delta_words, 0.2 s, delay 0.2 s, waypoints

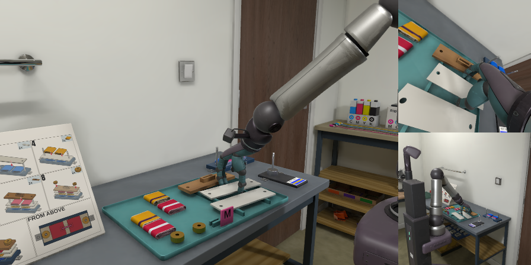R 92 327 824, 0 100 0, -56 0 83, 59, tips 15 11 124, 24 84 125, 7 85 127, -10 40 66, -22 39 60. Base. Camera 355, 0 21 98, 100 0 0

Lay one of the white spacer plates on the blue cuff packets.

R left 2 away 3 tipaway 0 close 1t500500500i500499500m499498499r500499500l500500501 B500500500
